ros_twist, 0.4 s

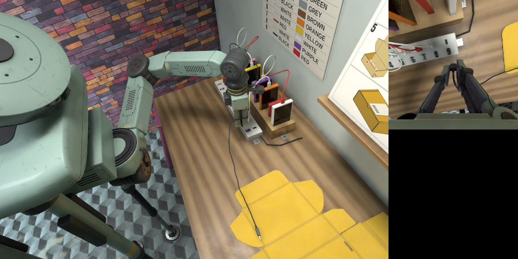R 628 96 123, 1 0 -100, -22 -98 0, 14. Base. Camera 426 -463 798, 3 66 -75, 94 -28 -20

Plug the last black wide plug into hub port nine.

twist: {linear: {x: 0.072, y: -0.016, z: 0.012}, angular: {x: -0.01, y: 0.00, z: -1.66}}
gripper: {position: 0.005}
cmd_vel: {linear: {x: 0.000, y: 0.000}, angular: {z: 0.000}}
